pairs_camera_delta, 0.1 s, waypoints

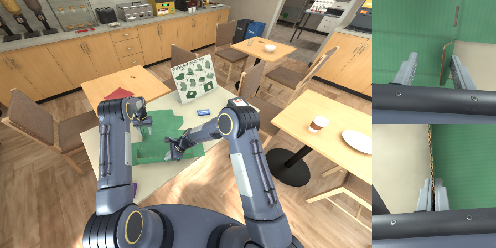R -112 191 803, -61 57 55, -13 -76 64, 3. L -262 61 920, 3 80 60, -99 11 -9, 50. Base. Camera 780, 0 -66 -75

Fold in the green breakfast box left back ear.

R: position x=+0 y=+0 z=+0 rotation rx=-0.2 ry=-0.4 rz=-0.1 grip=-3 | L: position x=-36 y=+7 z=+6 rotation rx=-6.0 ry=+0.6 rz=-0.5 | base forward=+0 left=+1 turn_left=+0.0
